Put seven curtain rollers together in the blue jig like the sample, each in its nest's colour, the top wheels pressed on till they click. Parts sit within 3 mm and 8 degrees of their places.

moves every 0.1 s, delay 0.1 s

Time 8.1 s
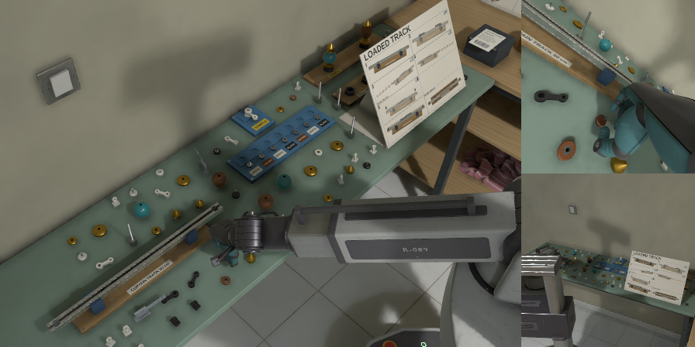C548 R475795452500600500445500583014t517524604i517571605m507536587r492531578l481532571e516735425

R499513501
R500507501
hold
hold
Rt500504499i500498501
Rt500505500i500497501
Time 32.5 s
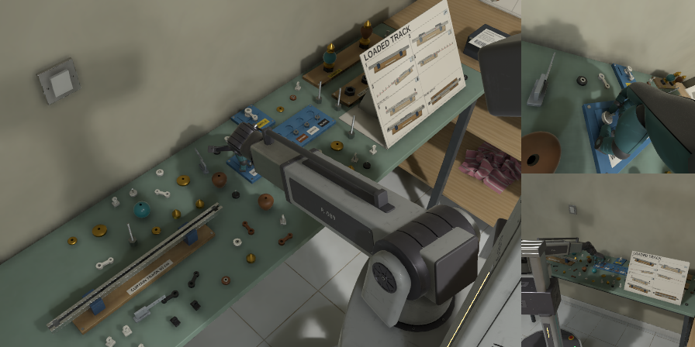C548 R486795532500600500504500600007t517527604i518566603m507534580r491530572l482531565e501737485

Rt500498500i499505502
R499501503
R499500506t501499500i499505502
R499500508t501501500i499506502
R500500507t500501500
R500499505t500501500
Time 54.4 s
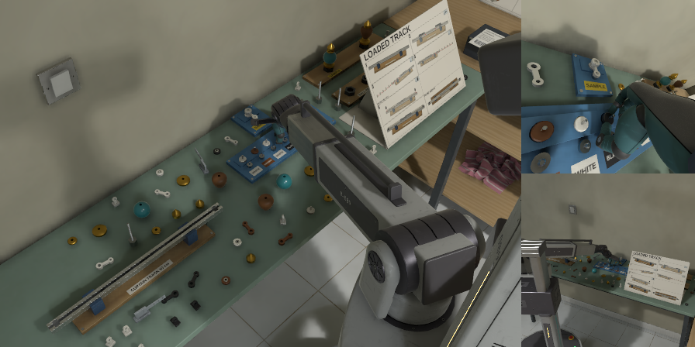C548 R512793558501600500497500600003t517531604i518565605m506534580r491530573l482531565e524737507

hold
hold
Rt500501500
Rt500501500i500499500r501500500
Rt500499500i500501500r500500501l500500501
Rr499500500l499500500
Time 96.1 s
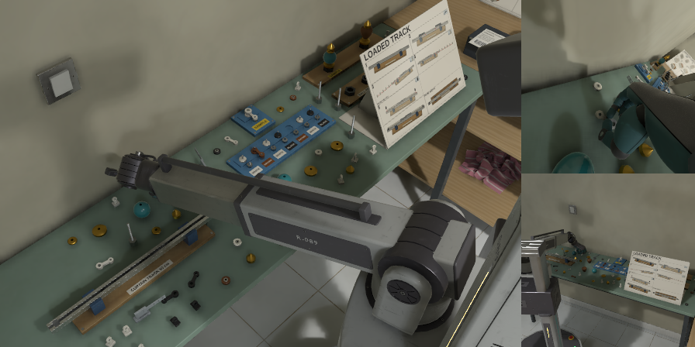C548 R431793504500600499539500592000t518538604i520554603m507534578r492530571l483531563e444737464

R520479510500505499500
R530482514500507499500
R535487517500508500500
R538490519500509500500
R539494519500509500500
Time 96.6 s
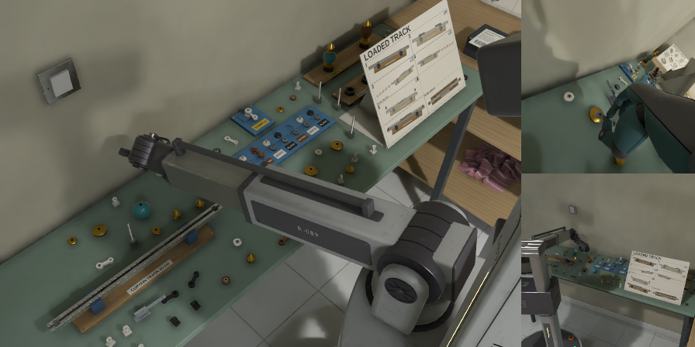C548 R444783510500600499548500588000t518538604i520554603m507534578r492530571l483531563e453728469

R539497519500510499500
R540498519501510499500
R539499519501509500500
R539500518500509500500
R539502518500510499500
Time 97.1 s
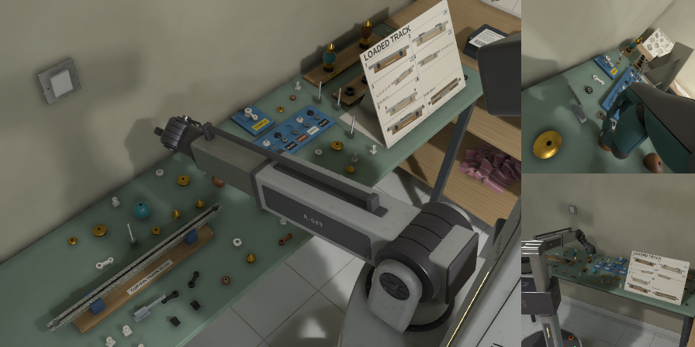C548 R466781520500600500563500577000t518538604i520554603m507534578r492530571l483531563e469726479

R538503518500510499500
R534505517500508499500
R529507514500507499500
R519510509500505499500
R509511505
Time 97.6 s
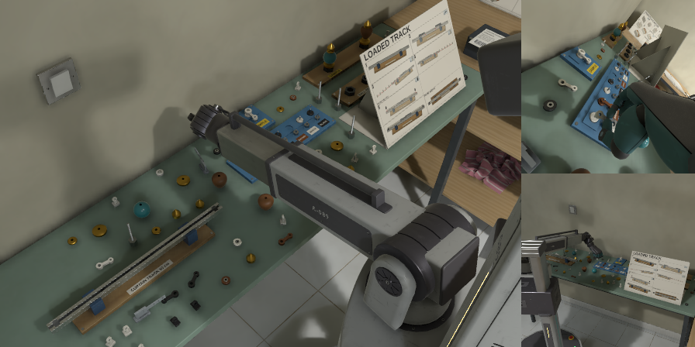C548 R486784529500600499575500566000t518538604i520554603m507534578r492530571l483531563e482728490

R504507502501501500500
hold
hold
hold
hold
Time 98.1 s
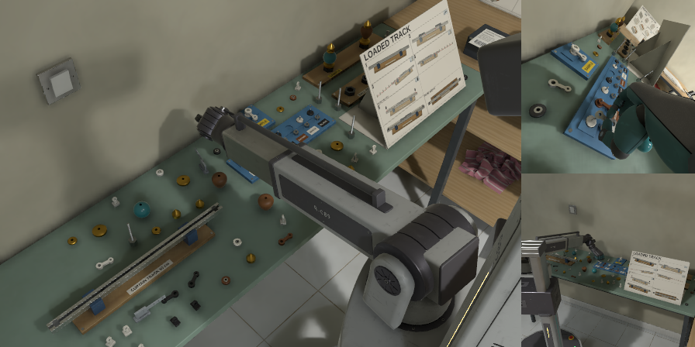C548 R489787531500600500577500564000t518538604i520554603m507534578r492530571l483531563e484731491

R498501500500495500500
R498502499500492500500
R499503498500494500500
R499504499
R499504500
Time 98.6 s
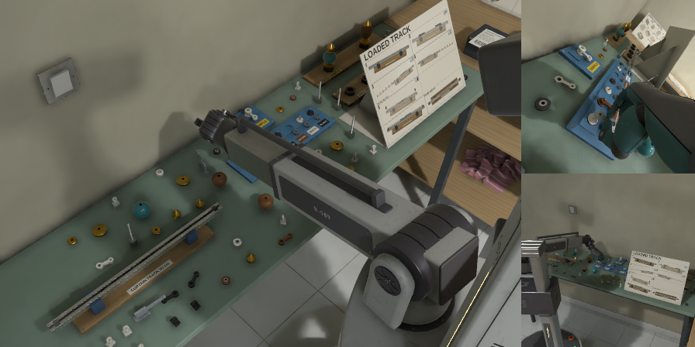C548 R489788530500600500571500570000t518538604i520554603m507534578r492530571l483531563e486731489

R499504500
R500505500
R500505500
R500505500
R500506500
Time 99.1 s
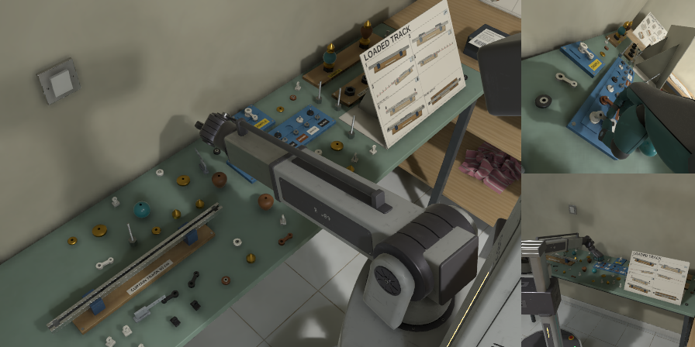C548 R489790530500600500571500570000t518538604i520554603m507534578r492530571l483531563e486733489

R500507501
R500506501
R499504500
hold
hold
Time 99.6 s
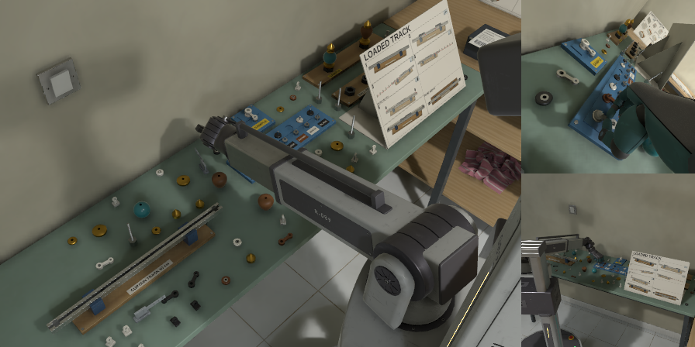C548 R489793530500600500571500570000t518538604i519555603m507534578r492530571l483531563e486736489

hold
hold
hold
Ri500499499r500500499l500500501
Rt500501500i500499500r500500499l500500501
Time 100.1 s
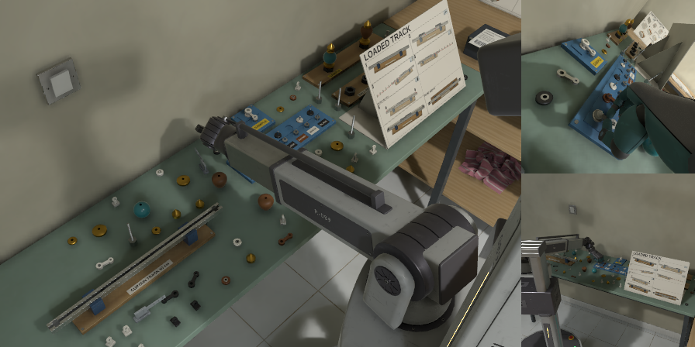C548 R489793530500600500571500570000t518538604i519555603m507534578r492530571l483531563e486736489

Rt500499500i500501500r499500500l501500500
Rr499500500l501500500
Rt500498500i500502500r501500500
Rt500497500i499505501m500501503r500500502l500500502
Rt500494501i499507501r500501503l499501504
Rt500496500m500501503l499501504
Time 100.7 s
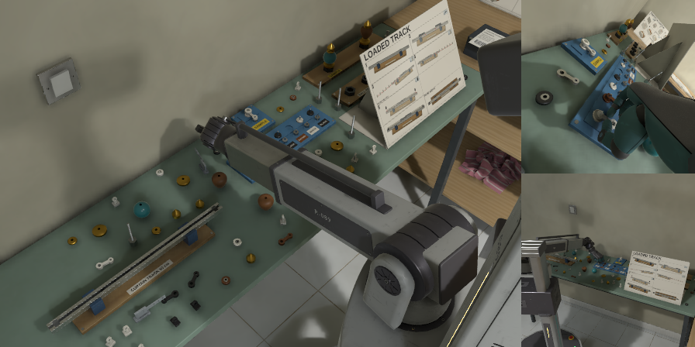C548 R489793530500600500571500570000t518536604i519557604m507534579r492530572l483531563e486736489

Rt500499500m500501503r500501503l500502504
Rm500501503r500501503l500501502
R500497500m500501503l500501502
R500490500m499501503r500500502l500500502
R497482498l500500503
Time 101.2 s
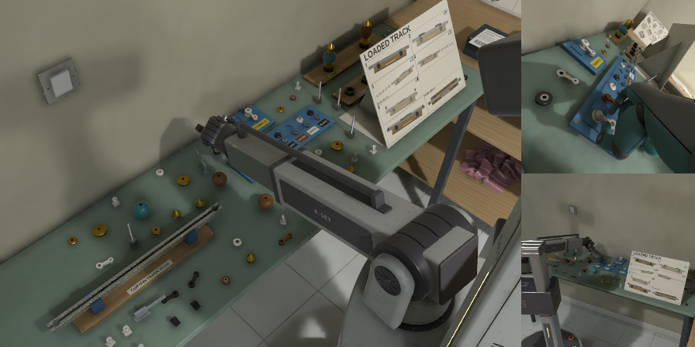C548 R489792530500600500571500570001t518533604i518563604m507535584r491531577l482532568e486736489

R492474494500497500500m500501502
R486470487500494499500
R477472478500491499500
R469477470499488500500t500499500i500501501
R466484466499487500500
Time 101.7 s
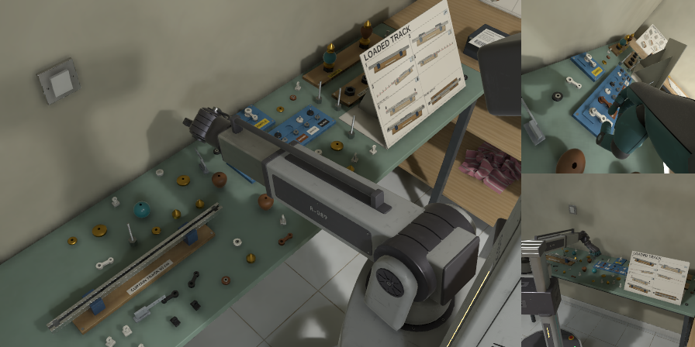C548 R481777522501600500563499578002t518533604i518563604m507536586r492531579l482532570e482724482

R464489465500486500500
R463493465500485501500
R463496464499485501500t500499500
R463498464499485500500
R463500463499485500500i500501500
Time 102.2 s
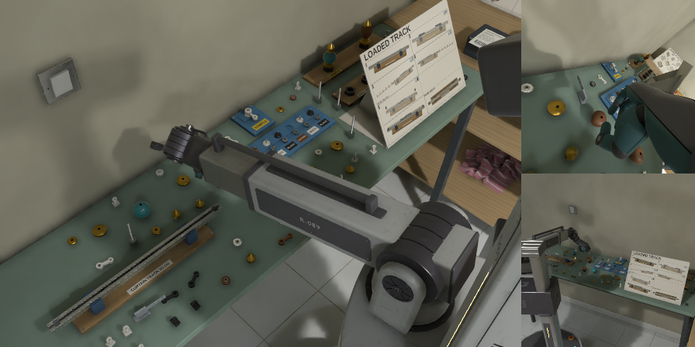C548 R461772502501600500539500592003t518532604i519564605m507537587r492531579l482532570e473719462

R464501464499485501500i499501500
R463501464499485501500t499499500i499501500
R463500464499486501500
R463500464499486501500t500499500i500501500
R463501464500485500500t500499500
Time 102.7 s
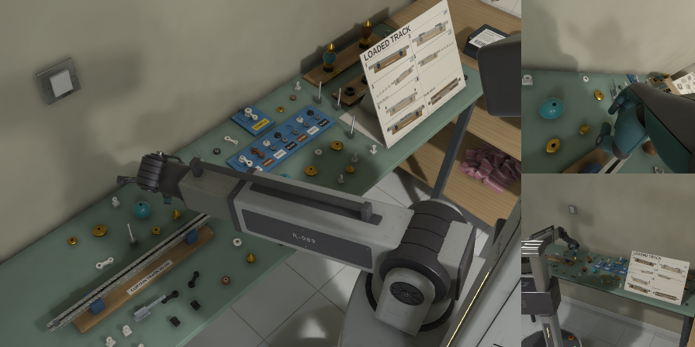C548 R441772482501600500512500599005t517531604i518565605m507537587r492531579l482532570e463718444

R464501465500485500500
R464501465499485501500
R464502464499485501500
R463504464499485500500
R465509466499486500500
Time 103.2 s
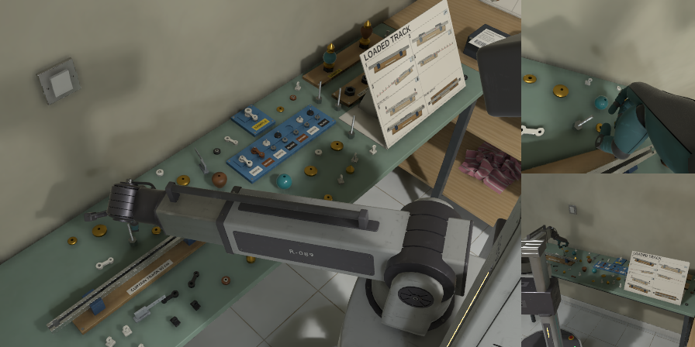C548 R420773461501600500484500599006t517530604i518565605m507537587r492531579l482532570e452719428

R468518469499487501500
R473526474499489501500
R483530484499493501500
R491530492499496500500
R496524497
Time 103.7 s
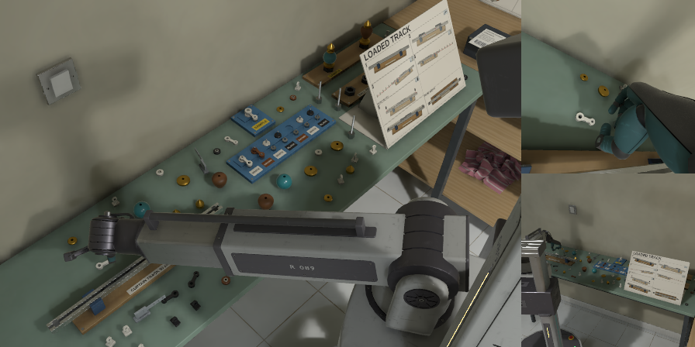C548 R406785447501600500465500594006t517530604i518565605m507537587r492531579l482532570e443728417

R499516500
R501508501500500501500
hold
hold
hold
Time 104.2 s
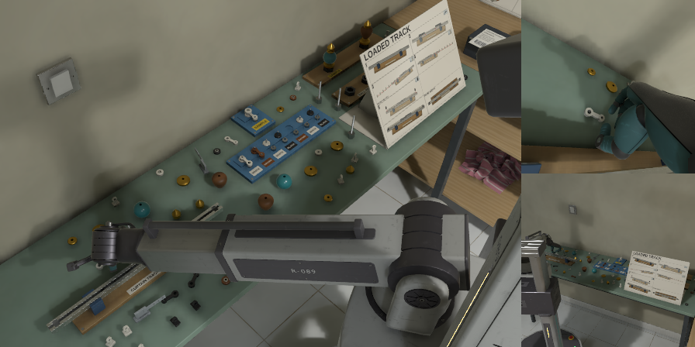C548 R406791447500600500464500593006t517530604i518565605m507537587r492531579l482532570e443734416

hold
R495502502500501500500
R491504503
R490510503500501500500
R492514502500502500500
R496514502
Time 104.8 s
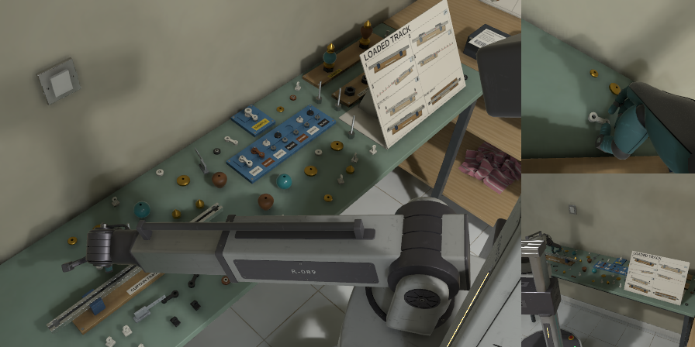C548 R403793447500600500465500594006t517530604i518565605m507537587r492531579l482532570e439736417

R499511501
R500507501
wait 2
Rt500502500i500498499
Rt500505500i501495499
hold
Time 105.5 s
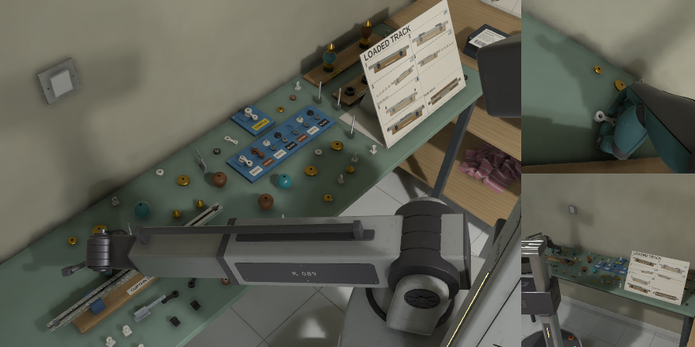C548 R402798448500600500466500594006t517530604i518565605m507537587r492531579l482532570e438741417

Ri500495499
Rt500502500i500495499
hold
Rt500502500i501496499
Rt500503500i501496499
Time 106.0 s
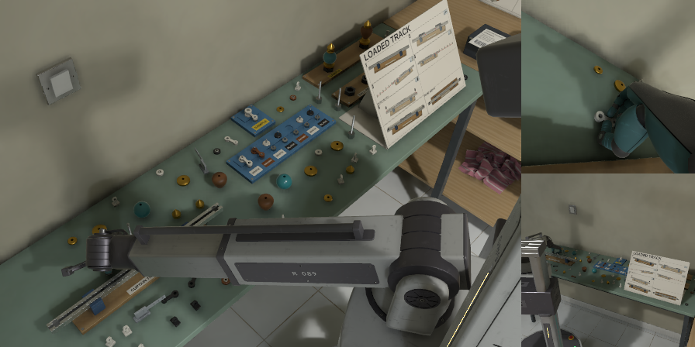C548 R402798448500600500466500594000t517536604i519557604m507537587r492531579l482532570e438741417

Rt500503500
Rt500500499i500499500
Rt500501498i500498499m500499497r500499497l501500498
Ri500498498m500498496r500499496l501499496
Rt501503499i501497498m500498496r500499496
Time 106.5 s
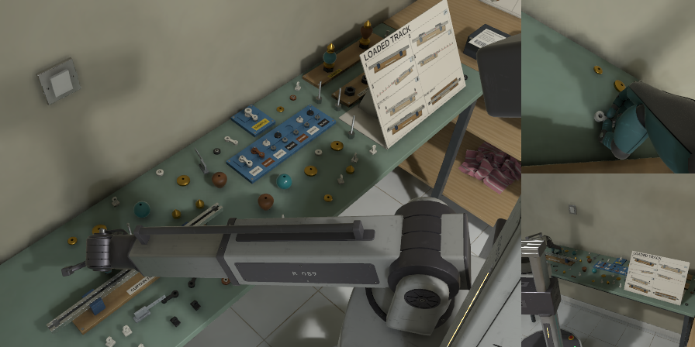C548 R402798448500600500466500594000t517537604i520555603m507536586r492531578l482532570e438741417

R500497501m500498496r500499496l501499496
R500494501i500497499m500498496r500499496
R500493500m500499496r500499496l501500497
R500493500t500503498r500500497
R500495501
